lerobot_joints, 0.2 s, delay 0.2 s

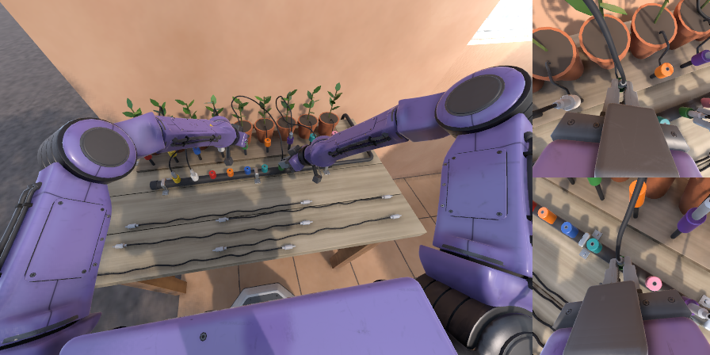R joints 122 25 20 102 -74 4 15, 583 -154 74, 49 43 -76, 66 -75 0, 12. L joints 110 -2 31 66 -58 -18 37, 696 -1 106, 57 -29 -77, -47 -88 -1, 12. Torso joints 774. Base. Camera 112 -10 660, 57 -9 -81, -15 -99 0
{"right_j1.pos": 122.4, "right_j2.pos": 25.3, "right_j3.pos": 19.7, "right_j4.pos": 101.8, "right_j5.pos": -74.4, "right_j6.pos": 4.0, "right_j7.pos": 14.5, "right_grip.pos": 13, "left_j1.pos": 109.8, "left_j2.pos": -2.4, "left_j3.pos": 31.5, "left_j4.pos": 65.7, "left_j5.pos": -57.8, "left_j6.pos": -18.2, "left_j7.pos": 37.0, "left_grip.pos": 13, "t1.pos": 773.7, "forward.pos": 0.0, "left.pos": 0.0, "turn_left.pos": 0.0}

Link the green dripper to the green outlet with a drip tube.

{"right_j1.pos": 124.6, "right_j2.pos": 24.7, "right_j3.pos": 18.2, "right_j4.pos": 103.8, "right_j5.pos": -73.7, "right_j6.pos": 5.0, "right_j7.pos": 14.5, "right_grip.pos": 32, "left_j1.pos": 112.4, "left_j2.pos": -2.4, "left_j3.pos": 30.3, "left_j4.pos": 68.7, "left_j5.pos": -58.3, "left_j6.pos": -16.3, "left_j7.pos": 38.0, "left_grip.pos": 32, "t1.pos": 772.2, "forward.pos": 0.0, "left.pos": 0.0, "turn_left.pos": 0.0}
